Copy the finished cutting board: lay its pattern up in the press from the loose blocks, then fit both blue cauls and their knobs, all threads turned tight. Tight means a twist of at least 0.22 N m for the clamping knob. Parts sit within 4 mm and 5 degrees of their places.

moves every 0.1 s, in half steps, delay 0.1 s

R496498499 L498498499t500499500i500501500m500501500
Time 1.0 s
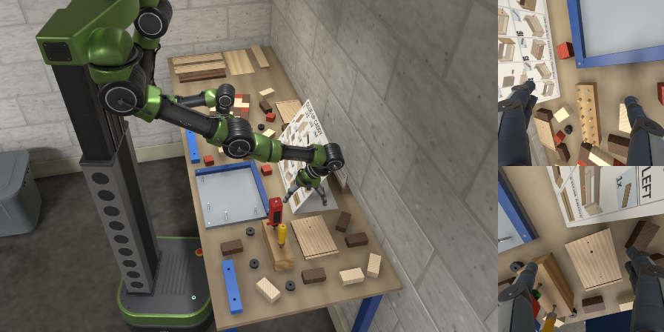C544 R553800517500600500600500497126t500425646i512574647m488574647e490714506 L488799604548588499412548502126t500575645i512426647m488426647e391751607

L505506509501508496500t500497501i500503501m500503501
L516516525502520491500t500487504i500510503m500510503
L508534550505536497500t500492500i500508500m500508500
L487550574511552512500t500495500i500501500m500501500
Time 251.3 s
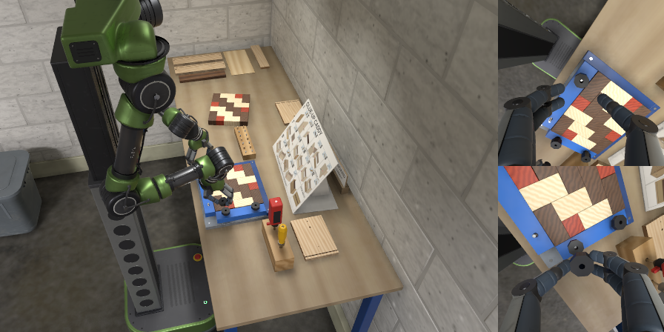C544 R473802519525597506596477483024t500479644i512520646m488521645e402738467 L450798569499600500572501569048t500533646i512468646m488469646e384736624

R422556568493518541500
R448554543495510529500
R472538519
hold
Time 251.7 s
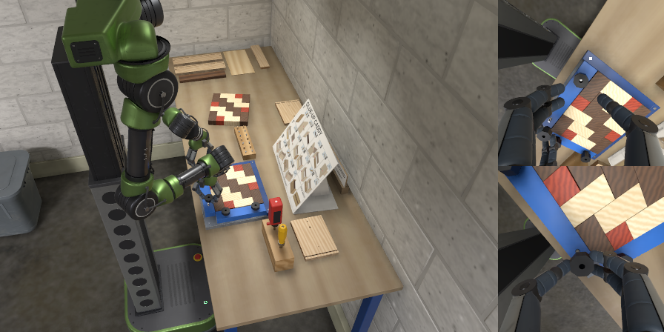C544 R460811530502600500596498473024t500479644i512520646m488521645e414741466 L450798570499600500572501569048t500533646i512468646m488469646e384736624

R497506500
hold
hold
hold
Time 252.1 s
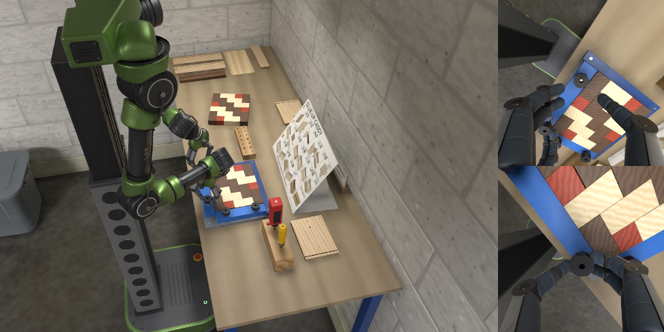C544 R459813531500600500596500473024t500479644i512520646m488521645e415741467 L450798570499600500572501569048t500533646i512468646m488469646e384736624

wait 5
R500504503500502500500
R502508504
R502510504
R500512503
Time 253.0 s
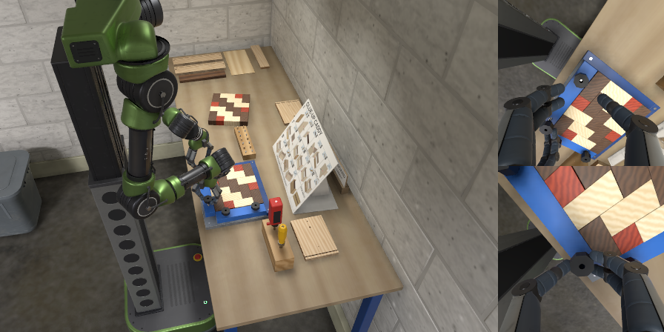C544 R459814531500600500596500472024t500479644i512520646m488521645e415741467 L450798570499600500572501569048t500533646i512468646m488469646e384736624

R500514500
R498514499500506500500
R500512497500542500500t500523491i500480492
R500510497500584500500
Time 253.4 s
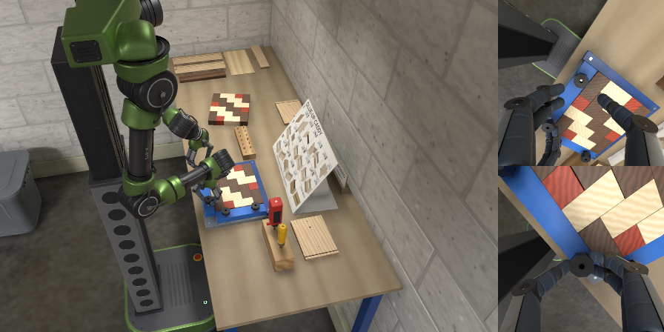C544 R459815532500600500595500469024t500479644i512520645m488520645e416742468 L450798570499600500572501569048t500533646i512468646m488469646e384736624

R501510496500612500500
R501510496500622500500
R501510493500624500500
R499510494502618501500t500517494i500485495m500485495
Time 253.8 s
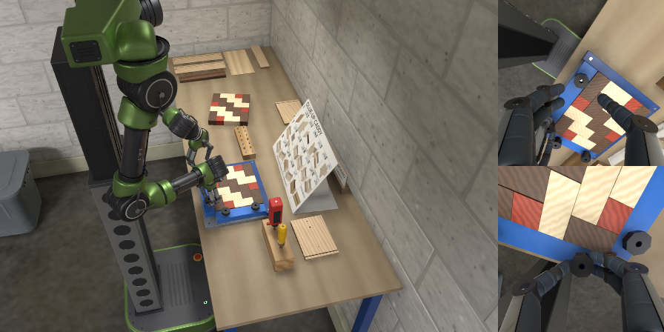C544 R460815532500600499556499417024t500479644i512520645m488520645e409739463 L450798570499600500572501569048t500533646i512468646m488469646e384736624

R498508496503582500500t500506499i500495499m500495499
R497508497498542499500t500499500i500501500m500501500
R495504496483510496500t500498500i500502500m500502500
R494498495468496495500t500497500i500503500m500503500
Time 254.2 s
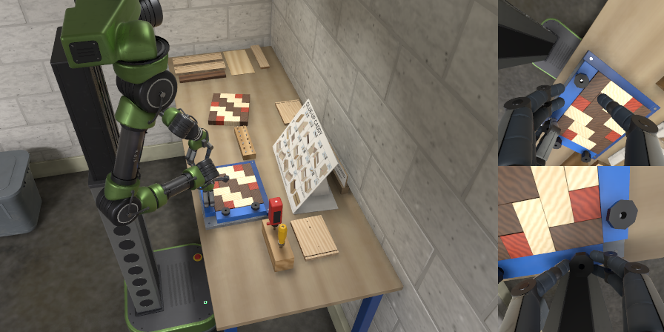C544 R460815531500600498514498401027t500477645i512521645m488522645e404735456 L450798569499600500572501569048t500533646i512468646m488469646e384736624

R496494499474494494500t500497500i500504500m500504500
Rt500492500i500509500m500508501
R498498499496500499500i500508501
Rt500494501
